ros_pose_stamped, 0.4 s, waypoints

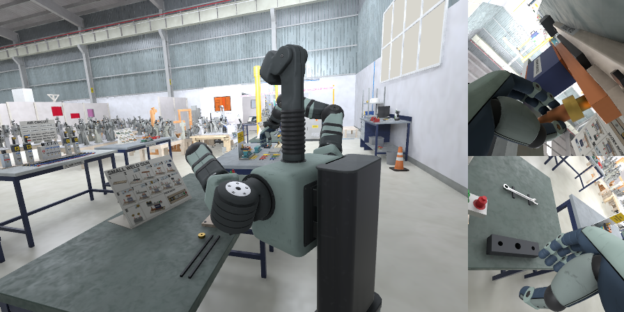R 508 -409 314, 1 -1 -100, 98 -20 1, 40, tips 12 13 104, 18 66 105, 4 66 105, -10 67 102. L 515 -73 89, 97 17 -17, -19 97 -13, 13, tips 12 -26 104, 20 -50 106, 4 -51 105, -8 -36 47. Base. Camera -340 565 518, 74 -65 -19, -67 -74 -6
right_pose: {position: {x: 0.5076, y: -0.4089, z: 0.3143}, orientation: {x: 0.776, y: 0.631, z: 0.000, w: 0.005}}
right_gripper: {position: 0.0403}
right_thumb: {thumb_x: 0.0125, thumb_y: 0.0132, thumb_z: 0.1042}
right_index: {index_x: 0.0177, index_y: 0.0660, index_z: 0.1052}
right_middle: {middle_x: 0.0037, middle_y: 0.0662, middle_z: 0.1054}
right_ring: {ring_x: -0.0102, ring_y: 0.0666, ring_z: 0.1018}
left_pose: {position: {x: 0.5152, y: -0.0732, z: 0.0889}, orientation: {x: -0.117, y: 0.756, z: 0.013, w: 0.644}}
left_gripper: {position: 0.0125}
left_thumb: {thumb_x: 0.0123, thumb_y: -0.0255, thumb_z: 0.1041}
left_index: {index_x: 0.0197, index_y: -0.0502, index_z: 0.1058}
left_middle: {middle_x: 0.0045, middle_y: -0.0511, middle_z: 0.1050}
left_ring: {ring_x: -0.0082, ring_y: -0.0360, ring_z: 0.0466}
base: {forward: 0.0000, left: 0.0000, turn_left: 0.000}

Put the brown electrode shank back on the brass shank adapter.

right_pose: {position: {x: 0.5076, y: -0.4079, z: 0.3147}, orientation: {x: 0.777, y: 0.629, z: 0.004, w: 0.005}}
right_gripper: {position: 0.0407}
right_thumb: {thumb_x: 0.0125, thumb_y: 0.0139, thumb_z: 0.1040}
right_index: {index_x: 0.0173, index_y: 0.0664, index_z: 0.1053}
right_middle: {middle_x: 0.0037, middle_y: 0.0660, middle_z: 0.1054}
right_ring: {ring_x: -0.0102, ring_y: 0.0665, ring_z: 0.1017}
left_pose: {position: {x: 0.5166, y: -0.0717, z: 0.0889}, orientation: {x: -0.120, y: 0.764, z: 0.012, w: 0.634}}
left_gripper: {position: 0.0008}
left_thumb: {thumb_x: 0.0137, thumb_y: -0.0442, thumb_z: 0.0973}
left_index: {index_x: 0.0184, index_y: -0.0397, index_z: 0.1019}
left_middle: {middle_x: 0.0045, middle_y: -0.0434, middle_z: 0.1020}
left_ring: {ring_x: -0.0082, ring_y: -0.0356, ring_z: 0.0468}
base: {forward: 0.0000, left: 0.0002, turn_left: 0.000}
